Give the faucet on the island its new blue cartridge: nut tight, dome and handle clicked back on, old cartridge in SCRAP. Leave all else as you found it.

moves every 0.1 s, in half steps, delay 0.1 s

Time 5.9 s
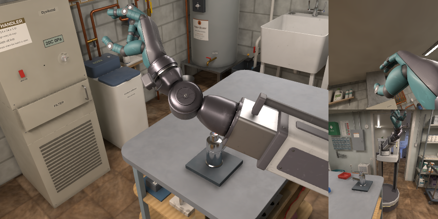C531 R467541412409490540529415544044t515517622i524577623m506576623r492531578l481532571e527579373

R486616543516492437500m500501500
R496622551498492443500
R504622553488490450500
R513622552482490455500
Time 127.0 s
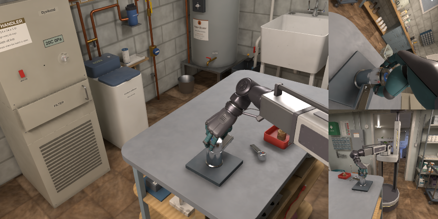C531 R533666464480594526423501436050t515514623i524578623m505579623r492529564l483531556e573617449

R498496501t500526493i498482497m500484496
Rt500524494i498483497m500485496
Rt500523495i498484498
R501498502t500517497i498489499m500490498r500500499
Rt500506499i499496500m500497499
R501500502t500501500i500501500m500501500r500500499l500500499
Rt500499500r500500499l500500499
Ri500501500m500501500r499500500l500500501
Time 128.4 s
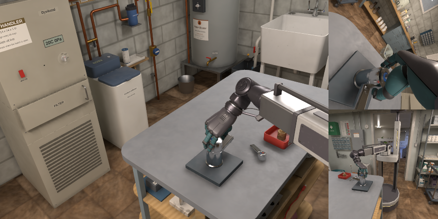C531 R533666465480594526423501436065t516506622i524586623m507586623r492529569l483531560e572617449

R501480502t500498500i499503500m500503500r499501503l500500505
R501460502t500502500i500502500m500498500r500502506l500501507
R508442502500502500500t500505500i500498500m500495500
R522436504500504500500t500510500i500493500m500495500
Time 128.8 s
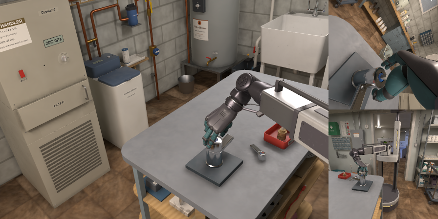C531 R533659465480594526423501437064t515508622i524588623m507586623r492531577l482532569e573611449

R550454507501512502500t500504500i500490500m500495500
R578484513503520501500t500502500i500497500m500495500
R601520514501528502500i500497500
R612542517497534499500t500501500i500498500
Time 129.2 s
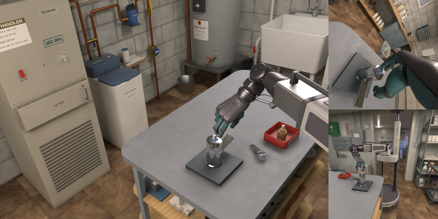C531 R545653466482594530417502445052t515513622i524581623m507580623r492532578l482532570e582606447

R612560517492536498500t500503500
R608570517485536496500t500501500i500502500m500499500
R598580517481534493500t500506499i500499500m500496499r500499499l500500499
R585582516481530493500t499500500m500499500r500499500l500500501
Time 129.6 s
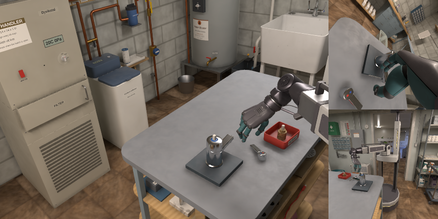C531 R569666469490596526405499468049t515515622i524580623m507578623r492532578l482532570e601615444

R560572511487520494500t500501500i500501500
R533554507492510496500t500507499i500497500m500497499r500499498l501500499
R512530504t500501500i500499500m500501500r499500500l500501500
R504512502i500499500
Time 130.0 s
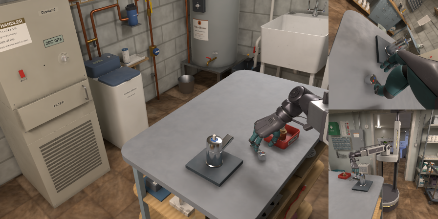C531 R580680471496598518402499480043t515519622i524578623m507576623r492531578l482532570e611627446

R500502500
hold
hold
hold
R499514503
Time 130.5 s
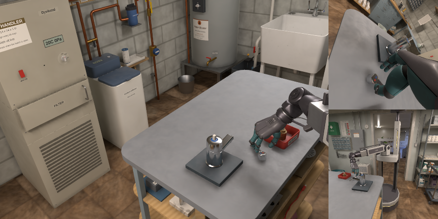C531 R580680471496598518402500480045t515518622i524578623m507578623r491531579l481533570e611628446

R499528503499500498500t500501500i500497500m500498500
R499538503t500504500i500493500m500494500
R499538503t500508500i500490500m500491500
R501534502t500511500i500489500m500489500
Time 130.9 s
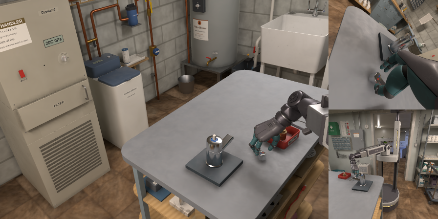C531 R580685471497598518402500480042t515518622i524575623m507576623r491531579l481533570e611631447

R500526500t500511500m500489500
R500516500t500509500i500493499m500494500
R498510501t501504498m500497498r501500499l501500500
Rt502514495i499491498m499493496r501499496l501499497
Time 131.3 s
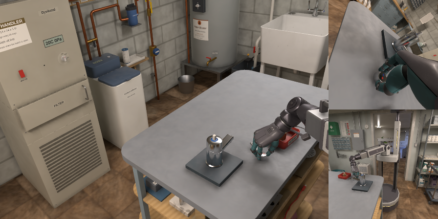C531 R580690471497598518402500480026t515526623i524566623m507567624r491531579l481533570e611636447

Rt503523491i498487497m499488495l502499496
Rt502525490m499488495r500499496
Rt502526490i497486496m499487495r500499496l502500496
Rr500499496l501500496
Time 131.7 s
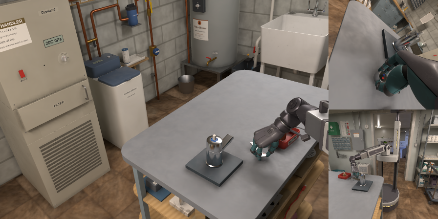C531 R580691471497598518402500480024t515526622i524564623m506566623r492530575l483532567e611636447

R499502503r500499496
Ri498486497r500499496l501499496
Rr500499496l501500496
hold
R499500503r500499496l500500497
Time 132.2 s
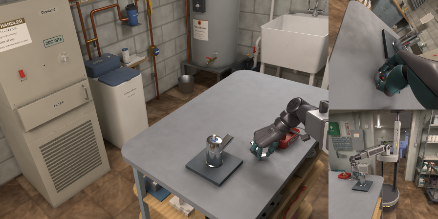C531 R580691471497598518402500480023t515527622i524564623m505566623r492529570l484531561e611636447

R499484503
R497464502501504502500t503525491r500500496l500500498
R483436507508514504500
R467416515513526508500
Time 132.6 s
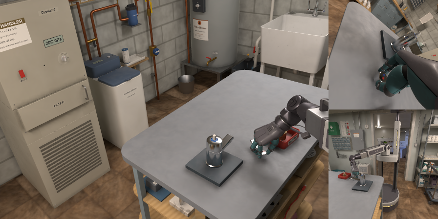C531 R580687471497598518402500481023t514526622i524564623m505566622r492528566l483531557e611633447

R445408522515542512500r500501497
R426412525516552513500
R411420518512558514500
R401426506506562513500
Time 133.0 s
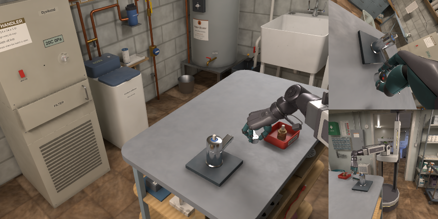C531 R570669475497596528400494508023t514526622i524563623m505565622r492529564l483531556e604621438

R396434485497564509500
R394440467489566505500m501489496
R396452459483562499500
R401466460481554496500
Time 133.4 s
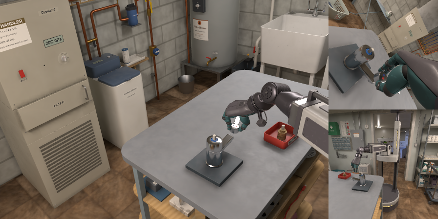C531 R547654472506597524418491556023t514526622i524563623m506566623r492529564l483531556e577608424

R421486471485536496500
R447500485492518498500
R473506496
hold
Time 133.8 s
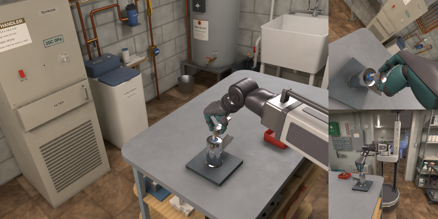C531 R533651466513598514432499573023t514526622i524563623m507566623r492529564l483531556e563604421

R498500501
hold
R501500502
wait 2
R501500502499500498500
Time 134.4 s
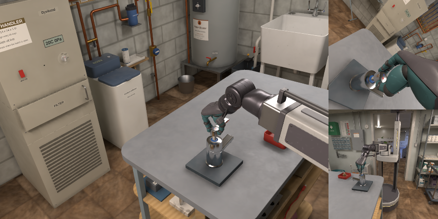C531 R532652466513598513432499573023t514526622i524563623m507566623r492529564l483531556e562605421

hold
hold
R498500501501510502500
R497502502503518501500
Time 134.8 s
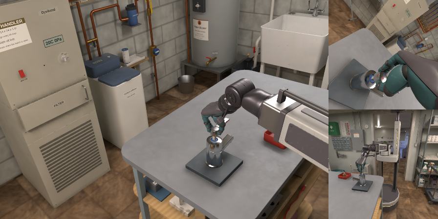C531 R532652466513598513432499574023t514526622i524563623m507566623r492529564l483531556e562605421

R497504499503514501500
R498508501
R501510502t504526490
R502510503
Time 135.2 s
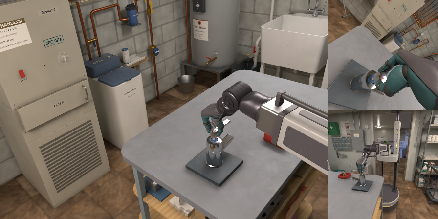C531 R531653465514598513439498579023t514526622i524563623m507566623r492529564l483531556e560606420

R501506502
hold
hold
hold
hold
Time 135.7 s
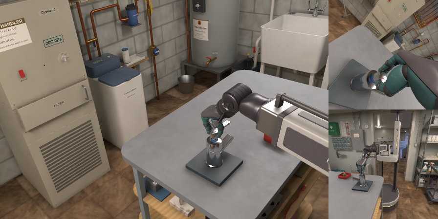C531 R532654465514598513438498579023t514526622i524563623m507566623r492529564l483531556e560607419

R499506503t502514496i499493499m499494498r500500499
R499512503t499500500i500499500m500501500r500500499
R501512502t500499500i500501500r499500500
R501508502r499500500
Rt501500500i500501500m500501500r500500499
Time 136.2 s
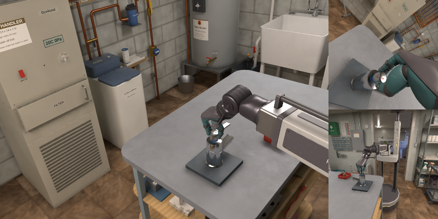C531 R532656465514598513438498579027t514524622i524564623m507567623r492529564l483531556e560608420

Ri500501500m500501500r500500499
R501496502t501496500i500506500m500505500r500500501l500500501
R501490502t501493499i500514499m500508500r500501507l500500502
R501482502t501495500i499510500r500501506l499500507
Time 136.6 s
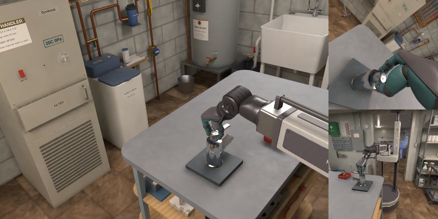C531 R532656465514598514438498579030t514523622i524566623m507569623r492529564l483531556e560608419

R504478499t500499500i499505500m500503500l500500510
R514480493r499502508l499501507
R524484489r499501503l500501504
R529494486r499501503l500501502
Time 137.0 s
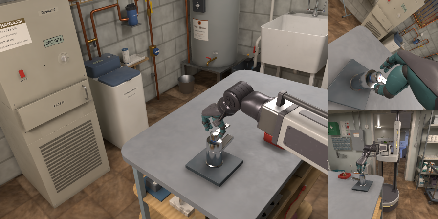C531 R533652465514598514438498579042t515519622i523576623m507575623r492530572l482531565e561605419

R526504485r500501503l500501505
R516512492r500501503
R504516499r500500502
R499518503
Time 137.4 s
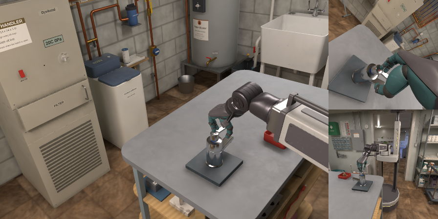C531 R538652462514598514438497579041t515520622i523576623m507575623r491532578l482532569e566606415

R499522503
R501524502i501499500
R501526504i502499499
R501526504i502498499
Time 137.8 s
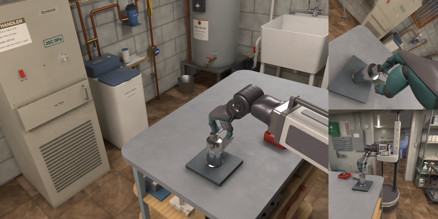C531 R538653461512598515438496579041t515520622i522576623m507575623r491531578l482532570e566607415

hold
hold
hold
R502522503i503499501
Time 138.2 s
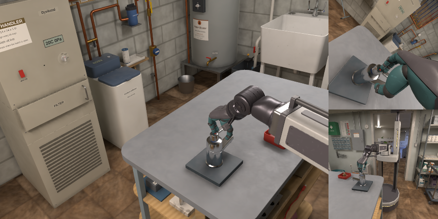C531 R538653462511598516439494579041t515520622i523575622m507575623r491531578l482532570e566607415

R502520503
R501518502i503499501
R501518502i502499501
R501516502
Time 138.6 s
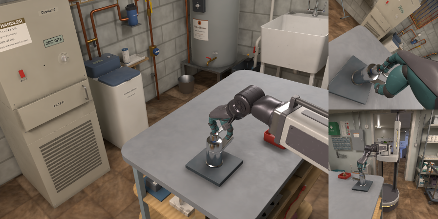C531 R538653462511598516439494579040t515520622i524575623m507575623r491531578l482532570e567607415

hold
R499514503i502499500
R499512503m500501500
Rt500497500i502503500m500504500
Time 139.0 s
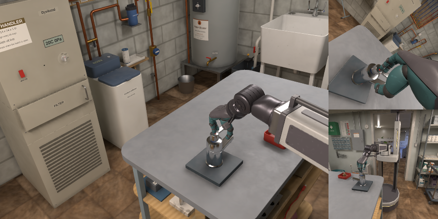C531 R538653462512598515439495579040t515520622i524575623m507575623r491531578l482532570e566607415

R500510500t500493500i502508500m500508500
R500508500t500490500i502514499m499510500
R498506501t500488500i502519499m499511500
R498502504t500488500i502524497m500511500
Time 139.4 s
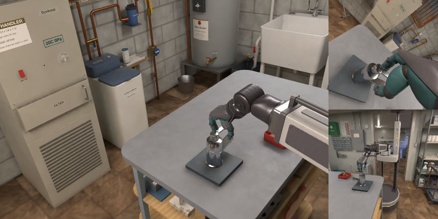C531 R538652461512598514439496579050t515514622i524576623m507582623r491531578l482532570e566606415

R498492504t500490500i501523495m500510500
R499466503i499511497
R499440503i498498501
R499418503i498493502
